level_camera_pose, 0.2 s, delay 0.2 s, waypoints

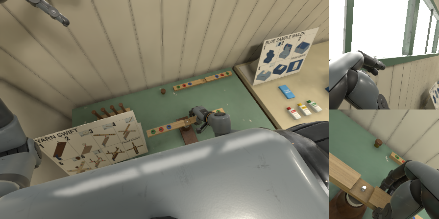R 169 696 275, -6 100 -2, -33 0 95, 30, tips 17 23 124, 26 69 125, 6 69 124, -15 69 121. L -224 153 366, 81 57 14, -14 43 -89, 96, tips 17 13 122, 29 -106 123, 6 -107 125, -18 -107 121. Base. Head -14 64. Camera 790, 0 90 44, 100 0 0
R542674319494600498467500595030t500500500i500500500m500500500r500500500 L444538342581557514486543411096t500500500i500500500m500500500r500500500 B500500500 E500500

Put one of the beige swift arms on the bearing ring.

R542678319495600499468500595015t502530490i499483495m500492497r500495499 E500497
